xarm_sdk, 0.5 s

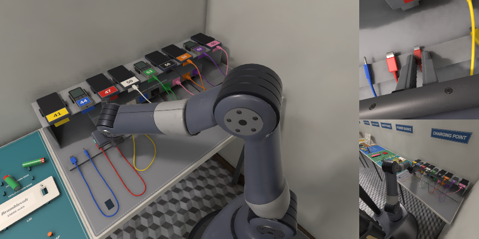R 563 197 24, 52 -2 -85, -4 -100 -1, 11. Base. Camera 59 309 597, 52 -44 -73, -66 -75 -2
arm.set_servo_cartesian([563.0, 197.0, 23.5, -179.5, -31.5, -2.8])
arm.set_gripper_position(86)
base.move(0.0, 0.0, 0.0)

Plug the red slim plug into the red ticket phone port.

arm.set_servo_cartesian([565.8, 190.6, 47.9, -179.5, -31.5, -2.8])
arm.set_gripper_position(0)
